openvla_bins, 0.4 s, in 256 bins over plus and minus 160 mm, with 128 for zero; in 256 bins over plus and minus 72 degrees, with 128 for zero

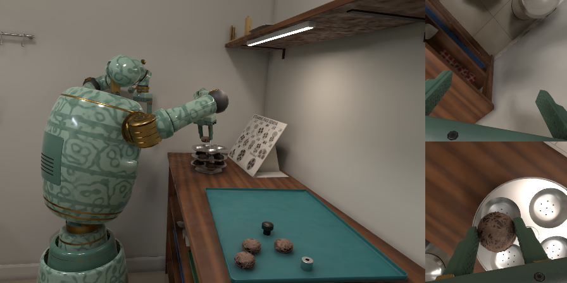R -33 -24 1595, 7 91 40, 86 15 -49, 46. L -375 -141 1666, -6 98 19, -72 -18 67, 110. Base. Camera 450, 6 -98 -19

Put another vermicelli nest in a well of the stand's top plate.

135 144 136 128 128 128 100 128 128 128 128 128 128 255 128 128 128
